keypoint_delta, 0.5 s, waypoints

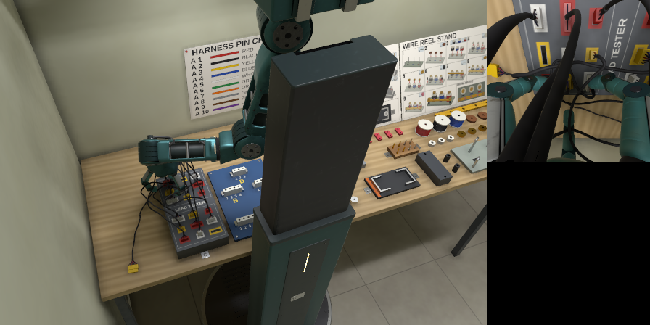R -223 1062 845, -1 100 0, -18 0 -98, 63, tips 0 -38 145, 35 20 148, -35 20 147. Base. Camera 1924, 1 75 67, 100 -2 0

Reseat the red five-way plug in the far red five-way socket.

R489499490505500507503500494t500496505i503502504m498501504 B500500500
